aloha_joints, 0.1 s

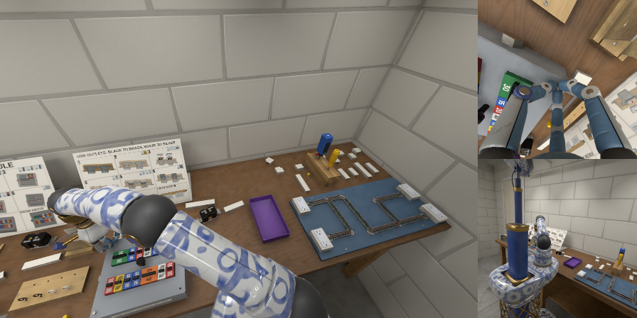R joints -54 58 3 55 -2 67 55, 416 504 959, 0 0 -100, 100 1 0, 4, tips 0 -10 147, 9 6 147, -8 5 147. Torso joints 593. Base. Camera 21 131 1624, 72 -18 -67, -25 -97 0
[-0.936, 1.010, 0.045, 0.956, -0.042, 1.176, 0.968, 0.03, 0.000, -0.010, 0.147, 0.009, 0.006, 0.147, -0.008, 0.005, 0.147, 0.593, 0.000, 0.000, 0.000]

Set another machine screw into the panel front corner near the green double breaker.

[-0.936, 1.010, 0.045, 0.955, -0.042, 1.176, 0.968, 0.00, 0.000, -0.009, 0.147, 0.008, 0.005, 0.147, -0.007, 0.004, 0.147, 0.593, 0.000, 0.000, 0.000]
